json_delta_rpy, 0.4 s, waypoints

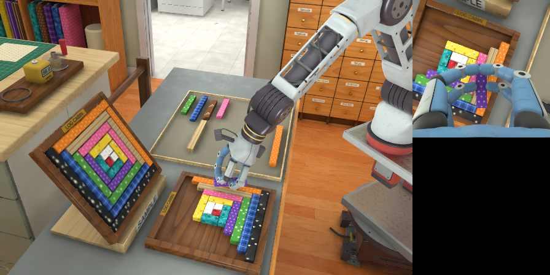R 1007 -19 72, 40 -18 -90, -41 -91 0, 0, tips 18 -9 130, 18 4 130, -18 16 131, -18 -16 131. Base. Camera 1444 629 758, -42 -70 -58, -87 50 2

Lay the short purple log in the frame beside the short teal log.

{"arm": {"position": {"x": 86.1, "y": 51.6, "z": -3.1}, "rotation": {"roll": 0.0, "pitch": -0.7, "yaw": -16.2}, "thumb": {"thumb_x": 0.0, "thumb_y": 1.3, "thumb_z": -0.6}, "index": {"index_x": 0.0, "index_y": -2.5, "index_z": -1.3}, "middle": {"middle_x": 0.0, "middle_y": -4.0, "middle_z": -2.0}, "ring": {"ring_x": 0.0, "ring_y": 4.0, "ring_z": -1.9}}, "base": {"forward": -0.2, "left": 0.2, "turn_left": 0.0}}
